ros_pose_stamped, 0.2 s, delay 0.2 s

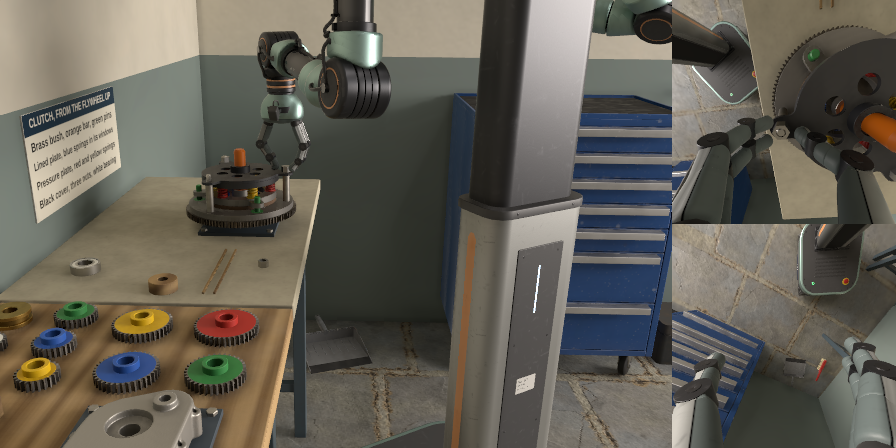R 301 -339 227, 0 0 -100, 0 100 0, 126, tips 0 -75 146, 12 74 147, -12 74 147. L 331 247 139, -2 -2 -100, 65 76 -3, 23, tips 0 20 145, 12 -20 147, -12 -20 147. Base. Camera -878 785 455, 83 -46 -32, -48 -88 1
right_pose: {position: {x: 0.3009, y: -0.3388, z: 0.2268}, orientation: {x: 0.000, y: 1.000, z: 0.000, w: 0.001}}
right_gripper: {position: 0.1261}
right_thumb: {thumb_x: 0.0000, thumb_y: -0.0749, thumb_z: 0.1456}
right_index: {index_x: 0.0115, index_y: 0.0737, index_z: 0.1467}
right_middle: {middle_x: -0.0115, middle_y: 0.0737, middle_z: 0.1467}
left_pose: {position: {x: 0.3307, y: 0.2467, z: 0.1394}, orientation: {x: -0.345, y: -0.939, z: 0.011, w: 0.006}}
left_gripper: {position: 0.0229}
left_thumb: {thumb_x: 0.0000, thumb_y: 0.0202, thumb_z: 0.1452}
left_index: {index_x: 0.0115, index_y: -0.0198, index_z: 0.1468}
left_middle: {middle_x: -0.0115, middle_y: -0.0198, middle_z: 0.1468}
base: {forward: 0.0000, left: 0.0000, turn_left: 0.000}

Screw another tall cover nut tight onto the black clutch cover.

right_pose: {position: {x: 0.3009, y: -0.3387, z: 0.2269}, orientation: {x: 0.000, y: 1.000, z: -0.001, w: 0.001}}
right_index: {index_x: 0.0115, index_y: 0.0736, index_z: 0.1468}
right_middle: {middle_x: -0.0115, middle_y: 0.0736, middle_z: 0.1468}
left_pose: {position: {x: 0.3272, y: 0.2473, z: 0.1400}, orientation: {x: 0.112, y: -0.994, z: 0.012, w: -0.002}}
left_thumb: {thumb_x: 0.0000, thumb_y: 0.0204, thumb_z: 0.1452}
left_index: {index_x: 0.0115, index_y: -0.0198, index_z: 0.1469}
left_middle: {middle_x: -0.0115, middle_y: -0.0197, middle_z: 0.1469}
base: {forward: -0.0001, left: 0.0000, turn_left: 0.000}
